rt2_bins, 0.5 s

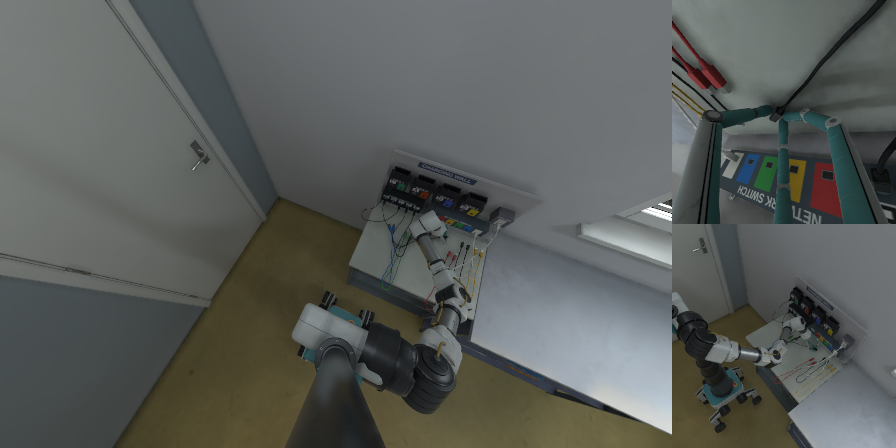R 714 -329 773, 31 -48 -82, 84 55 0, 12, tips 0 -25 200, 4 3 200, -6 3 200. Base. Camera 36 19 1942, 38 18 -91, 41 -91 0

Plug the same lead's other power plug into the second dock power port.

0 128 128 128 128 128 128 188 128 157 115 94 109 104 162 109 104 128 128 128
